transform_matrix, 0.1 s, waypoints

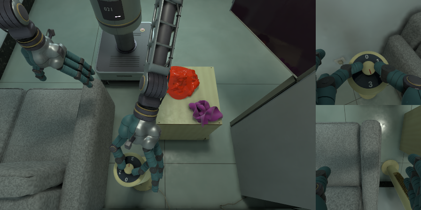R 724 -144 842, 0 0 -100, 0 100 0, 202, tips 0 -119 232, 37 116 235, 0 116 235, -37 116 235. L 1134 193 834, 69 -28 -67, -37 -93 1, 28, tips 0 30 231, 37 -124 232, 0 -26 233, -37 -125 232. Camera 1172 302 1550, -39 0 -92, 0 100 1
right matrix: -1.000 0.000 -0.003 0.724 0.000 1.000 -0.001 -0.144 0.003 -0.001 -1.000 0.842; gripper: 0.202; thumb: 0.000 -0.119 0.232; index: 0.037 0.116 0.235; middle: 0.000 0.116 0.235; ring: -0.037 0.116 0.235
left matrix: 0.620 -0.369 0.692 1.134 -0.242 -0.929 -0.279 0.193 0.746 0.006 -0.666 0.834; gripper: 0.028; thumb: 0.000 0.030 0.231; index: 0.037 -0.124 0.232; middle: 0.000 -0.026 0.233; ring: -0.037 -0.125 0.232

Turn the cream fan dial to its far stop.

right matrix: -1.000 -0.001 -0.001 0.724 -0.001 1.000 -0.001 -0.143 0.001 -0.001 -1.000 0.842
left matrix: 0.665 -0.277 0.693 1.132 -0.191 -0.961 -0.200 0.193 0.722 0.001 -0.692 0.831; gripper: 0.014; thumb: 0.000 0.014 0.225; index: 0.037 -0.125 0.232; middle: 0.000 -0.004 0.225
